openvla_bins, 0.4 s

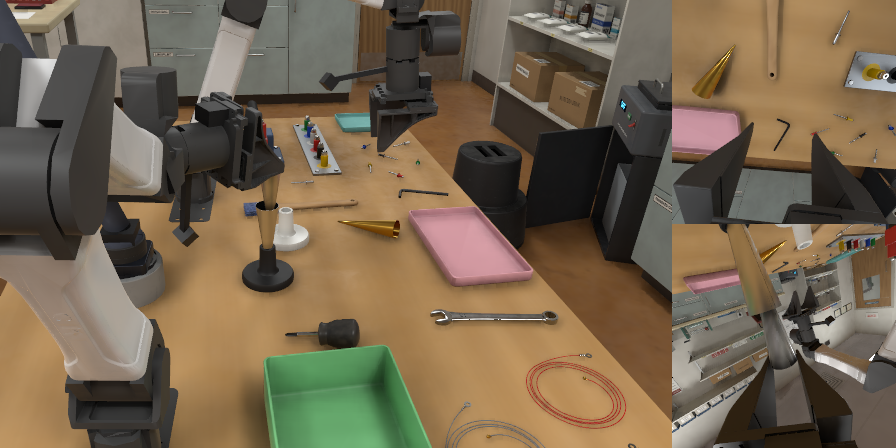R -89 -80 802, 70 -24 68, -70 -44 56, 31. L 75 -156 1089, 4 88 47, -9 -47 88, 75. Camera 493, 4 -88 -47

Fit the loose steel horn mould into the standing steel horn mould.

128 131 131 129 128 128 98 128 128 128 128 128 128 255
